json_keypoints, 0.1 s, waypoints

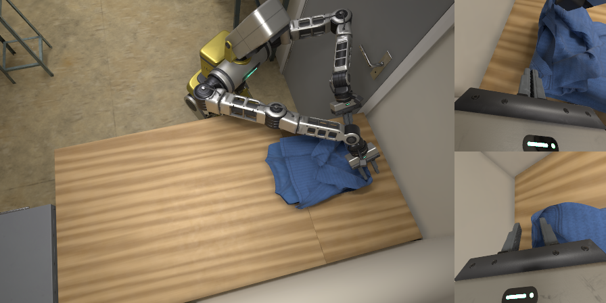R 751 -12 126, 76 0 -65, -37 -82 -44, 39. L 571 117 118, 68 -25 -69, -50 -85 -19, 3. Base. Camera 537 -679 1223, -23 30 -93, 75 66 3
{"right": {"points": [659.6, -12.4, 204.2, 761.6, 11.8, 138.9, 739.8, -36.2, 113.3]}, "left": {"points": [489.0, 146.6, 200.5, 565.4, 106.7, 116.1, 577.0, 126.5, 120.5]}, "base": [0.0, 0.0, 0.000]}

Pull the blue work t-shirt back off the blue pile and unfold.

{"right": {"points": [652.6, -19.6, 224.9, 755.5, 5.6, 161.3, 734.3, -42.4, 135.1]}, "left": {"points": [488.9, 146.3, 200.7, 565.7, 107.1, 116.5, 576.6, 125.8, 120.7]}}
